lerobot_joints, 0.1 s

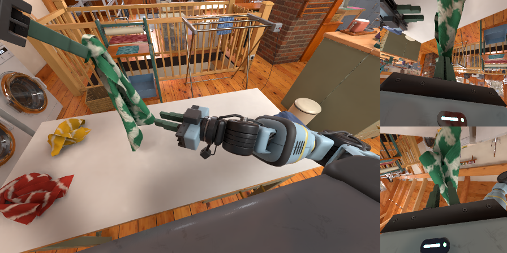R joints 74 44 -62 138 14 -37 50, 450 -9 1045, 59 80 -11, -80 60 1, 20. L joints 129 46 -63 116 93 -78 26, 485 108 1223, 50 -52 -70, 74 67 4, 3. Torso joints 413. Base. Head -15 50. Camera 185 -20 1315, 62 -17 -77, -26 -97 0
{"right_j1.pos": 73.9, "right_j2.pos": 44.3, "right_j3.pos": -62.5, "right_j4.pos": 137.8, "right_j5.pos": 14.1, "right_j6.pos": -37.3, "right_j7.pos": 50.3, "right_grip.pos": 18, "left_j1.pos": 129.0, "left_j2.pos": 45.8, "left_j3.pos": -63.0, "left_j4.pos": 115.7, "left_j5.pos": 93.2, "left_j6.pos": -77.5, "left_j7.pos": 26.4, "left_grip.pos": 2, "t1.pos": 413.1, "forward.pos": 0.0, "left.pos": 0.0, "turn_left.pos": 0.0, "pan.pos": -14.9, "tilt.pos": 50.0}

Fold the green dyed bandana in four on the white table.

{"right_j1.pos": 74.6, "right_j2.pos": 42.3, "right_j3.pos": -63.0, "right_j4.pos": 135.5, "right_j5.pos": 14.2, "right_j6.pos": -37.1, "right_j7.pos": 49.7, "right_grip.pos": 18, "left_j1.pos": 128.9, "left_j2.pos": 45.8, "left_j3.pos": -63.0, "left_j4.pos": 115.7, "left_j5.pos": 93.2, "left_j6.pos": -77.5, "left_j7.pos": 26.4, "left_grip.pos": 5, "t1.pos": 413.1, "forward.pos": 0.0, "left.pos": -0.1, "turn_left.pos": 0.0, "pan.pos": -14.9, "tilt.pos": 50.0}
